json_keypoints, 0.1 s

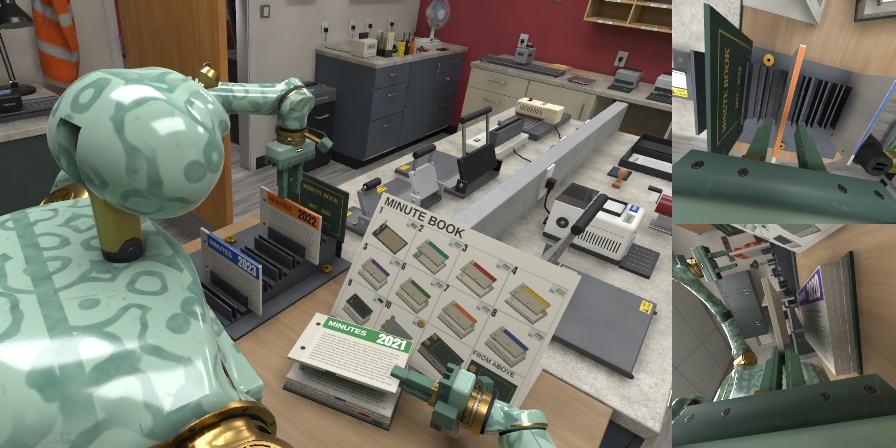R 440 -62 90, -38 92 -4, 2 -4 -100, 6. L 503 397 229, 0 0 -100, -98 -21 0, 32. Base. Camera -22 -406 715, 55 66 -51, 79 -60 8
{"right": {"points": [485.8, -172.9, 95.8, 439.7, -61.6, 103.6, 440.3, -62.7, 77.3]}, "left": {"points": [502.9, 396.5, 348.8, 477.5, 391.3, 228.8, 528.0, 402.0, 228.8]}, "base": [0.0, 0.0, 0.000]}

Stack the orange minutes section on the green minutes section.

{"right": {"points": [485.0, -172.2, 92.2, 439.1, -61.0, 97.6, 439.5, -61.7, 77.3]}, "left": {"points": [503.1, 396.0, 344.7, 477.7, 390.7, 224.7, 528.2, 401.4, 224.7]}, "base": [-0.1, 0.0, 0.000]}
